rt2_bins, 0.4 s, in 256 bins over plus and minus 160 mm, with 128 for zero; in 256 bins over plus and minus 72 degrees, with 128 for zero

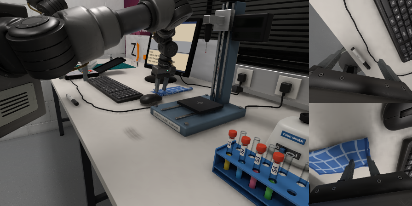R 641 -399 21, 13 15 -98, -74 67 0, 37. L 455 -38 95, 0 0 -100, 0 -100 0, 110. Camera -274 -563 295, 92 19 -35, 22 -98 2

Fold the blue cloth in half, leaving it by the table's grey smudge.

0 128 128 125 128 128 128 169 128 128 128 128 128 128 0
